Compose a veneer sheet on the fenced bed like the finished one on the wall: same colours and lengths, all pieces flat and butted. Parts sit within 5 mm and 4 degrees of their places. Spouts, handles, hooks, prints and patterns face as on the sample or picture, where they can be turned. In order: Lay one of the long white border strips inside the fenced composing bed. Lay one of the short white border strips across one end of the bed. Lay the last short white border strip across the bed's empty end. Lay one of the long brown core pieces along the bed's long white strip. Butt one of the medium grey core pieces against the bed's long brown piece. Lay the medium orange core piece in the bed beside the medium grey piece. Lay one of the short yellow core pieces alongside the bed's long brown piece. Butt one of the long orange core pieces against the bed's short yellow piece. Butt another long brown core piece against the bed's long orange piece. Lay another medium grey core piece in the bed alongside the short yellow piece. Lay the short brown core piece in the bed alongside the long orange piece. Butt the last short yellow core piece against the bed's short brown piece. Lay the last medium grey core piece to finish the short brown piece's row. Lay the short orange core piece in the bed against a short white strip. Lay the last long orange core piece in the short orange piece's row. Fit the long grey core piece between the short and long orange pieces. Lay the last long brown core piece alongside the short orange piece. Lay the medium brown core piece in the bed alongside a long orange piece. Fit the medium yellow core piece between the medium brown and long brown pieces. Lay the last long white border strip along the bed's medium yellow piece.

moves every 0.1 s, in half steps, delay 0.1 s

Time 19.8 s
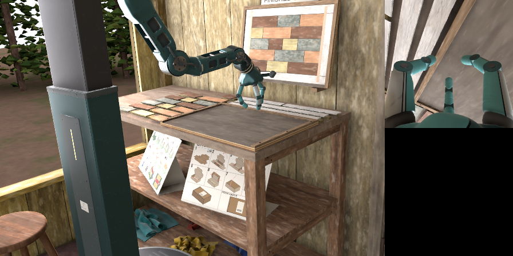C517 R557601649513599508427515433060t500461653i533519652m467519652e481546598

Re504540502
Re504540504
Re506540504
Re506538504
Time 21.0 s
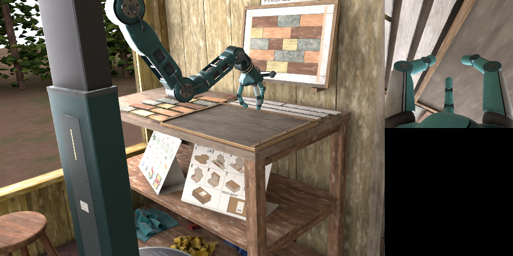C517 R557602649513599508427515433060t500461653i533519652m467519652e484570600

Re508522505
Re508516505
Re506514504
R500502500e506512504
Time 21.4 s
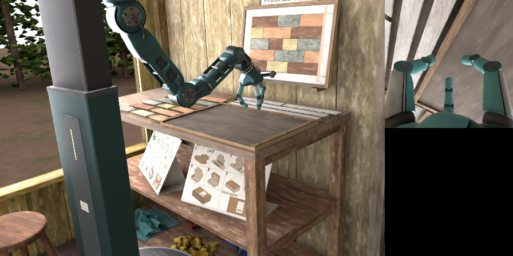C517 R557601649513599508427515433060t500461653i533519652m467519652e486576601

Re504510504
R500502500
hold
hold
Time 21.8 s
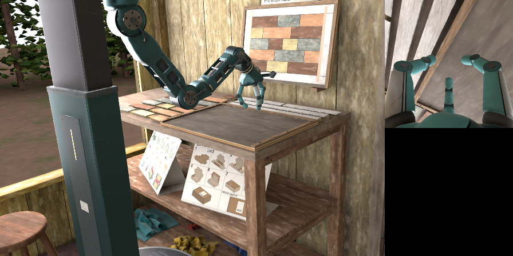C517 R557602649513599508427515433060t500461653i533519652m467519652e487578602

hold
R515502511498500504500
R534502523496500506500
R555504536493500511500
R566506543491500513500
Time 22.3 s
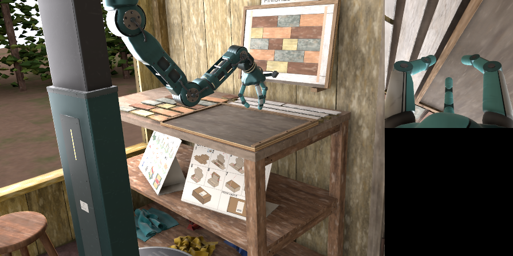C517 R560602651510599507427512433060t500461653i533519652m467519652e491575604

R566504543491500513500
R561506539493500511500
R555506534
R547506530
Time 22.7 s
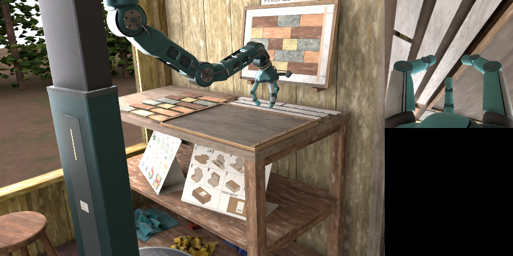C517 R574603660500600500426500433060t500461653i533519652m467519652e505557613

R536506521
R523502514
R513500507
hold
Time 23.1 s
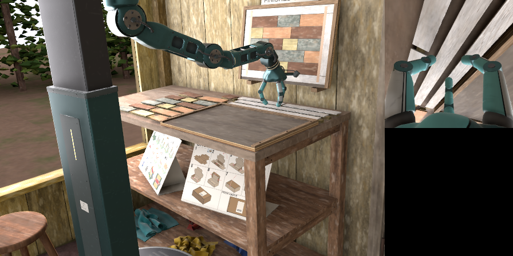C517 R581604664500600500426500433060t500461653i533519652m467519652e512543618

R500500500500500500500
hold
hold
R500516500
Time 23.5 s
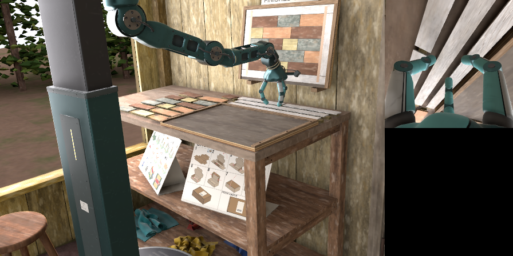C517 R582604665500600500426500433060t500461653i533519652m467519652e513542618

R500528502e504496504
R500530502
R502524502
R502514500
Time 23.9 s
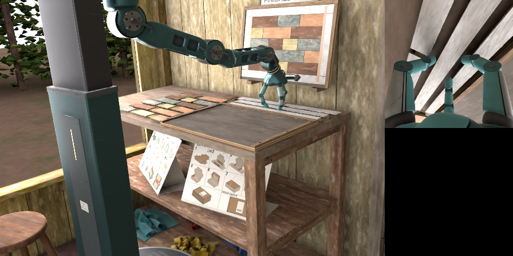C517 R582609665500600500426500433060t500461653i533519652m467519652e513541619

hold
hold
hold
Rt500505500i497498500m503498500
Rt500510500i492495500m508495500
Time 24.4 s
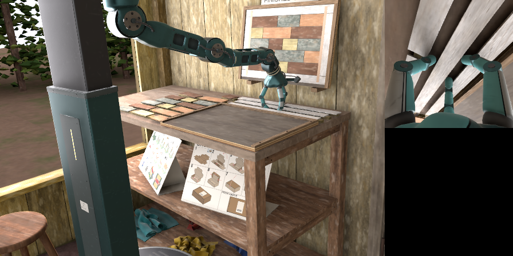C517 R582611665500600500426500433060t500461653i533519652m467519652e514539619

Rt500503500i497498500m503498500
Rt500504499i495497499m505497499
hold
Rt500506499i494497499m506497499
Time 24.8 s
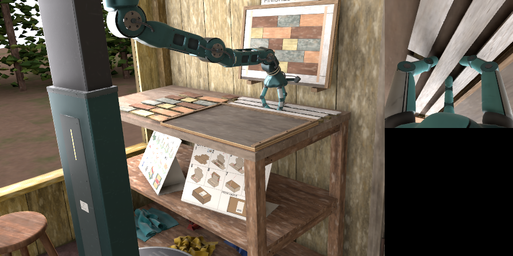C517 R582611665500600500426500433050t500466653i528516652m472516652e514539619

R500496500
R500486500
R496476498m503498499
R489470491t500505498i497498499
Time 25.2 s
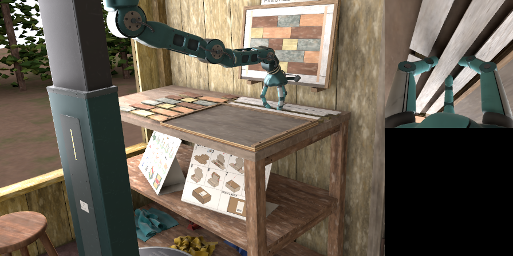C517 R582609665500600500426500433047t500467653i526515652m474515652e514540619

R476470480
R463474465
R448480452
R435488441
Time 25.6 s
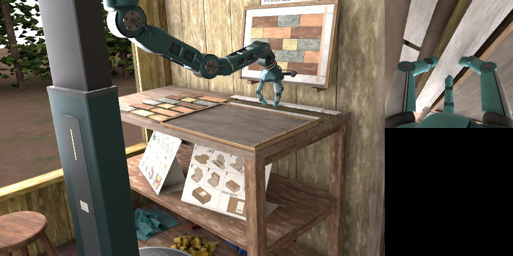C517 R576603660500600500426500433047t500467653i526515652m474515652e508553615

R431496437
R431500439
R437504443
R448512452i498497499m502497499
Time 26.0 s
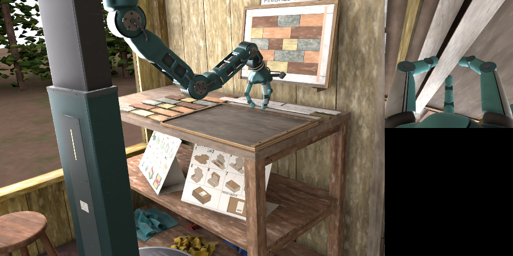C517 R562602647501600500426501433047t500467652i526515652m473515652e497570606

R461516465i498497499m502497499
R478514482i498497499m502497499
R493510493i498497499m502497499
R500504500i498497499m502497499
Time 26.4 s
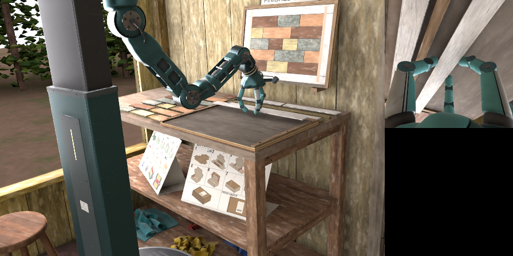C517 R555605640500600500426500433047t500467652i526515652m473515652e490577600

R500502500i498497499m502497499
Ri498497499m502497499
Ri498497499m502497499
Ri498497499m502497499
Ri498497499m502497499
R500502500i498497499m502497499
R500506500i498497499m501497499
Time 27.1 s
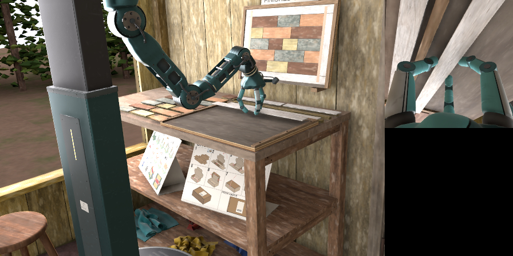C517 R555605640500600500426500433047t500467652i526515652m473515652e490577600

R500510500i498497499m501497499
R500512502502500498500i498497499m501497499
R500510502i499497499m502496499
R498506500i499496499m502496499
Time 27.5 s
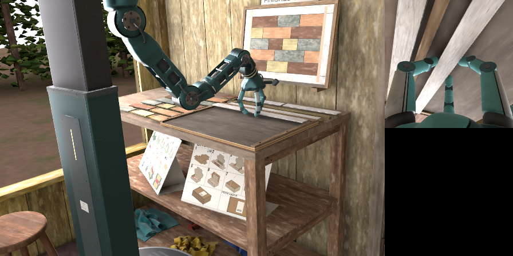C517 R555607640501600500426501433047t500467652i526515652m473515652e489578600

Ri498496499m502496499
R500500500i498496499m501496499
Ri498496499m501496499
Ri498496499m501496500
Ri498496499m501497500
Ri498496499m502496499
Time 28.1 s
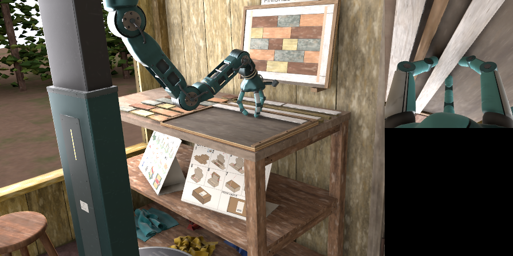C517 R555608640501600501426501433047t500467652i527515652m473515652e489578599

R502502500500502498500i498496499m502496499
Ri498496499m502496499
Ri498496499m501497499
Ri496498499m504498499
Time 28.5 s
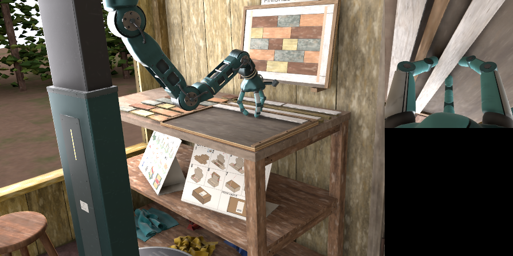C517 R555608640502600501426502433047t500467652i527515652m473515652e488578600

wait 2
Rt500503499i498499499m502499499
Rt500501500i499500500m501500500
Rt500499500i501500500m499500500
Rt500499500i502501500m498501500
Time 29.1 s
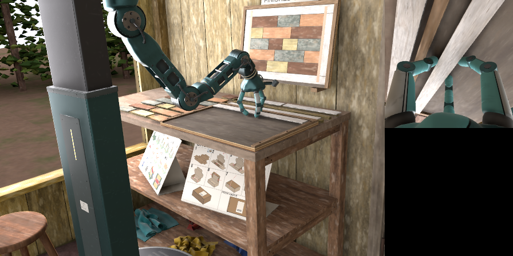C517 R555608640502600500426502433047t500466653i526515652m474515652e488578600

Rt500498500i503502500m497502500
hold
Rt500498499i503502500m497502500
Rt500499500
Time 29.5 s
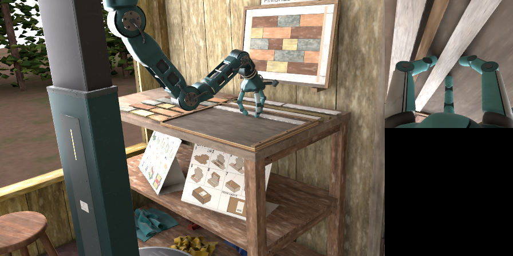C517 R555608640502600500426502433052t500464653i529517652m472516651e488578600

Rm498501501
R500500500m498501501
R500500498504498496500t500501500i501501501
R498498496513498487500
R496496496518500480500i500500501
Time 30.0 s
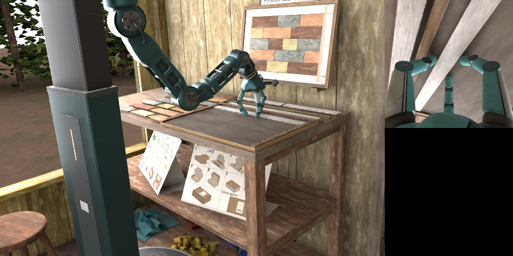C517 R555608640503600501426503433055t500463653i530518652m470517652e488579599

R498496498518500480500i499500500
R504498504515500485500
R515500513509500491500m501500500
R522500520
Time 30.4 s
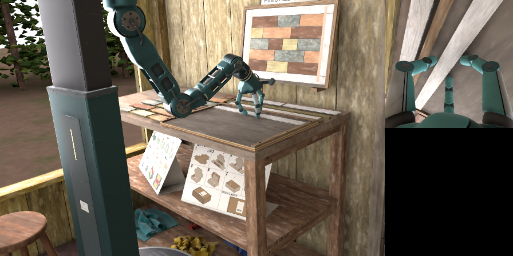C517 R555607640515598514427520434055t500463653i530517652m469518652e481584594

R522502522
R517502517
R509500509
R504500504
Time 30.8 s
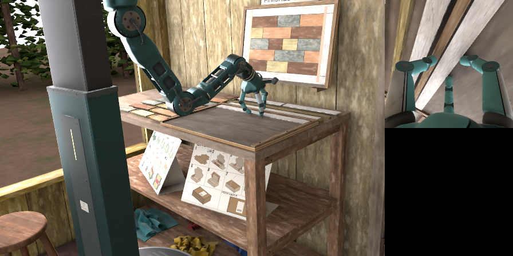C517 R559607644516598515428522435054t500463653i530517652m470517652e484582596

Ri501500500
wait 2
R498494500t500501500
R494486504t500505499i496498499m504497499
R489478519500500498500t500509497i490494497m510494497
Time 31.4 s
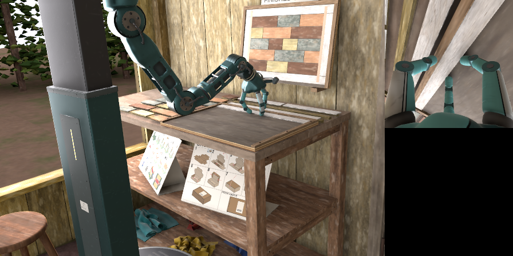C517 R560606645516597515428522435055t500464653i530518652m470517652e484582596

R488474531502500496500t500514495i484491494m516491494
R490480525505500492500t500500501i501500501m500500501
R495490514511500485500t500494503i507504503m493504503
R496498504511500483500t500492503m490506504
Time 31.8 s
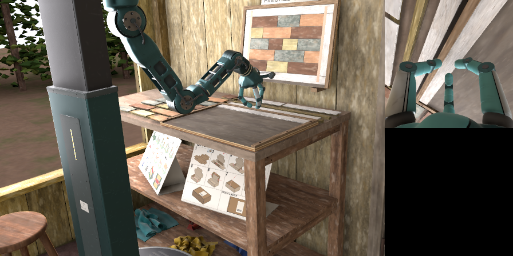C517 R558602649520597517429526435030t500475649i519511648m481511649e484581598

R498500500509500487500
hold
R500500500502500498500
hold
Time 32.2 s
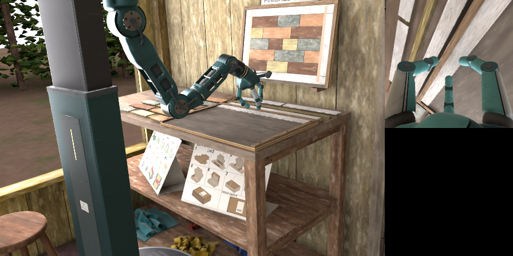C517 R558601650528593523431536437050t500467652i528516652m472516652e479584596

hold
hold
Re504508502
Re508516505
Re510520505
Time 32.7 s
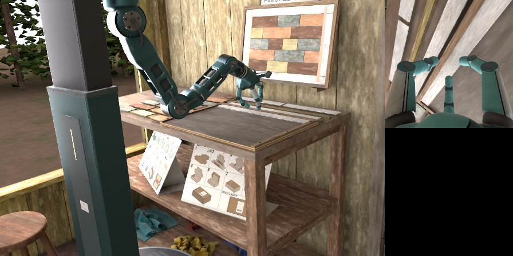C517 R558602650528593523431537437050t500467652i528516652m471517652e479585596

Re508516505
hold
hold
hold
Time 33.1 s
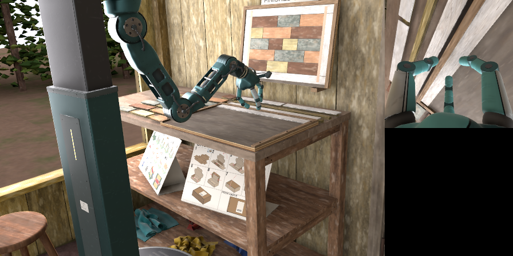C517 R558601650528593523431537437050t500467652i528516652m471517652e480588597

hold
R495502508494482495500
R487500517485464489500
R476496526477444484500
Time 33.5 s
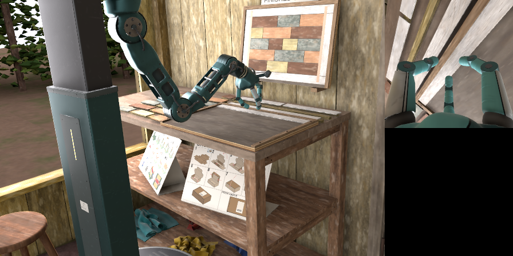C517 R557602651529593522438536430050t500467652i528516652m471517652e480588597

R471492532470428480500
R468490531468422477500
R470490525468420475500
R471494516470420472500
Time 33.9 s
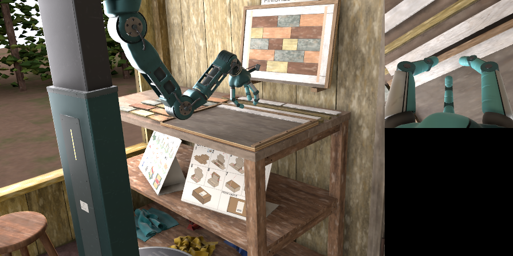C517 R550600658534592518494521402050t500467652i528516652m471517652e483586600

R473496512470420472500
R477498508470422472500
R481500508470422472500
R487500509471422468500
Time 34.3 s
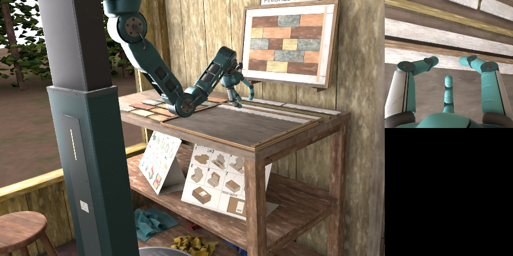C517 R545599659542589519545498411050t500467652i528516652m471517652e484585602

R495498514475424464500
R512492525480428455500
R527486534486432449500
R537484535483434443500
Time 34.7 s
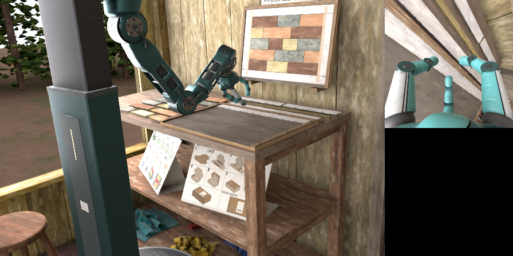C517 R546598664554578531579467449050t500467652i528516652m471517652e485584604

R539486531479436440500
R536486521473438440500
R535488513467440442500
R531490506459442445500
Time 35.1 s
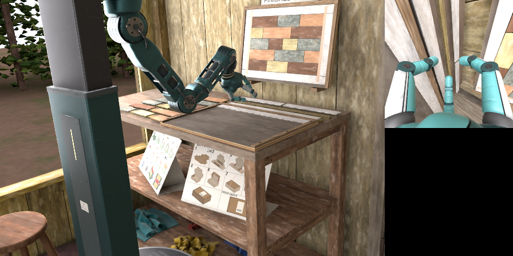C517 R554595670565559548570429494050t500467652i528516652m471517652e485583606

R526494500454444450500
R520498494448444454500
R515500491442444459500
R509504485439444467500
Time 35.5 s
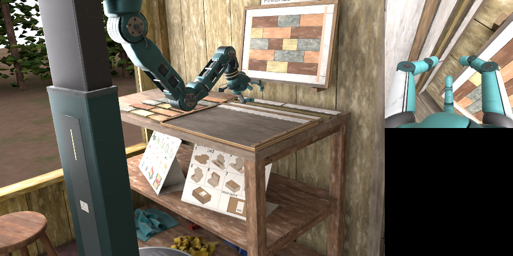C517 R560593670563554556533416544050t500467652i528516652m471517652e485581609

R501508482438442473500
R492512481438440481500
R484514479437438487500
R474514480437436495500
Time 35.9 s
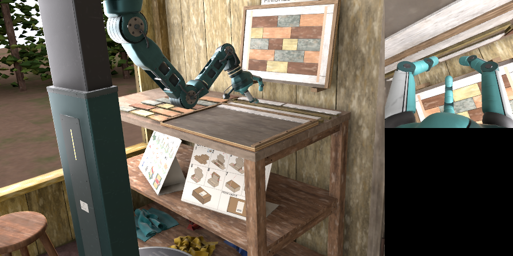C517 R559596666550568553491443582050t500467652i528516652m471517652e486580611

R468514482440434501500
R471512492446430500500
R480508504454426496500
R493504517459422489500
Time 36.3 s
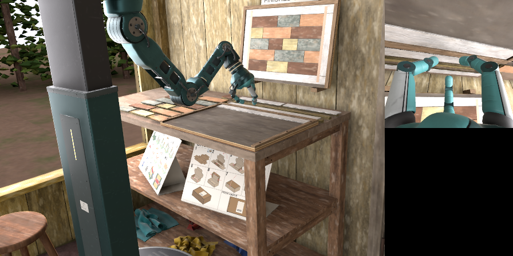C517 R553599663528588540447479582050t500467652i528516652m471517652e486578614

R504500526465420485500
R507500532468418482500
R505502536470418480500
R501504540470416480500
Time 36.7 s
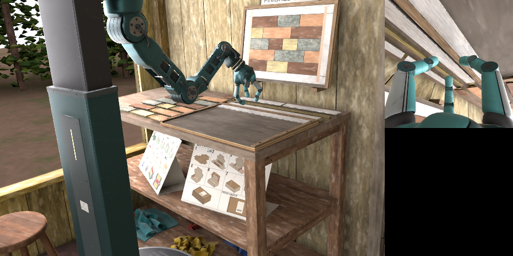C517 R553599668517594529409504541050t500467652i528516652m471517652e486577617

R498504544472418480500
R492508547474418480500
R488510549476418480500
R486514551478422482500
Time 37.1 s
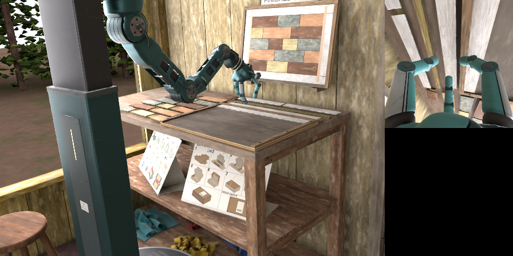C517 R552601678516597519404520479050t500467652i528516652m471517652e485576618

R492514551483432483500
R512516547489454489500
R530514544497478492500
R535508533
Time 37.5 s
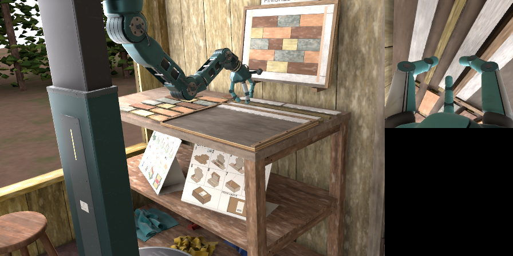C517 R553604688519597516424525440050t500467652i528516652m471517652e486574621

R526502522
R513498511
R504500504500500500500
R500500500
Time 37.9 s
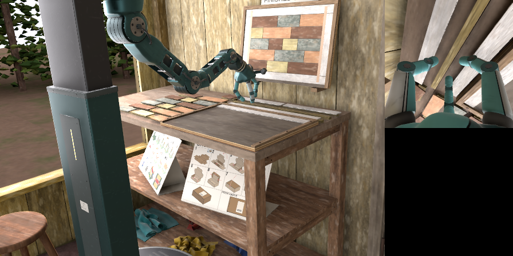C517 R557605692520597516425526439050t500467652i528516652m471517652e489569624

hold
Rt500491500i496498501m504498501
Rt500488501
Rt500488501i492495497m508495497
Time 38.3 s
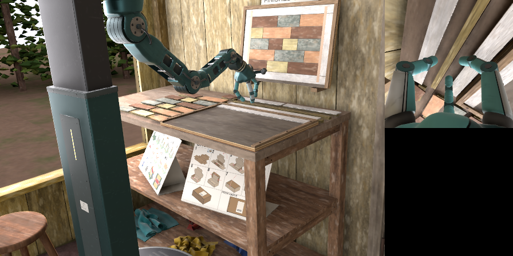C517 R557605692520597516425526439051t500462653i527516653m473516653e490569624

Rt500488500i492495497m508495497
Rt500490500i492495497m508495497
Rt500491499i492495496m508495496
Ri492496496m508496496
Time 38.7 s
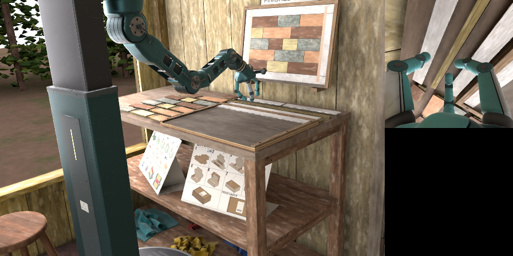C517 R557605692520597516425526439047t500448653i518511650m482511650e490569624

Ri493496496m507496496
Ri494497498m506496498
Ri495497498m506497498
Ri495497498m505497498
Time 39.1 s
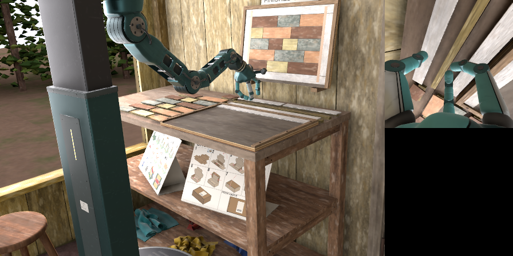C517 R557605692520597516425526439037t500444652i510506646m490506646e490569624

Ri495497498m506497497
Ri495497498m506497497
R502500502i498499499m502499499
R509506507502500498500i498499499m502499499
R517512515504500496500
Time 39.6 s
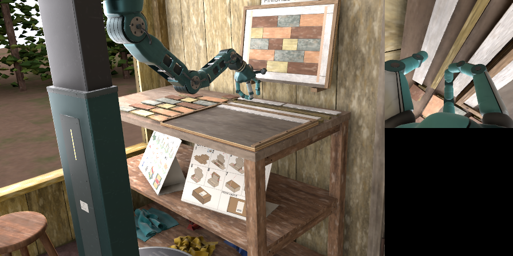C517 R557605693520597516425526439031t500444652i507504645m494504645e490569624

R524518518506500496500
R524520520506500496500
R524520520502500498500
R520518518498500502500
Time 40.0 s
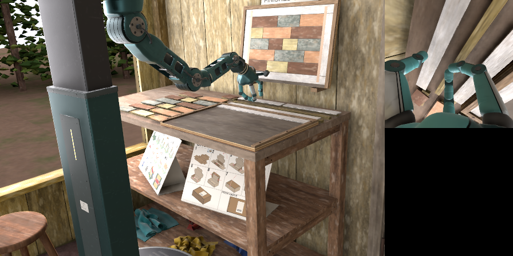C517 R561608696522596519426530440031t500444652i507504645m493504645e491566626

R515516515491500509500
R509514507485500515500
R504508504
R500504500496500504500
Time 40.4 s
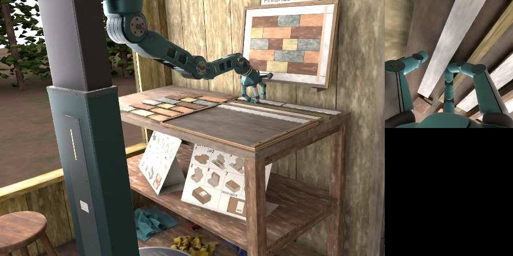C517 R565612699517598513424521438031t500444652i507504645m493504645e497554632

R498502498
hold
Rt500505500
hold
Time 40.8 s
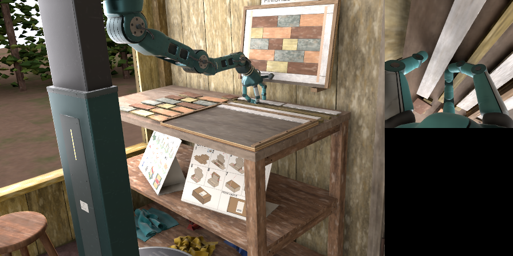C517 R565612699515598512424519438031t500444652i507504645m493504645e498551633

Rt500505500
Rt500504500
Rt500504500
hold
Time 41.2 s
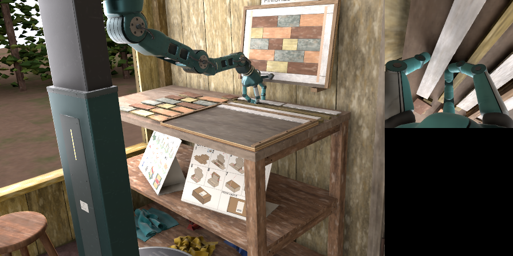C517 R565612699515598512424519438028t500450652i507504645m493504645e498551633

Rt500503500
Rt500503501
hold
Rt500503500
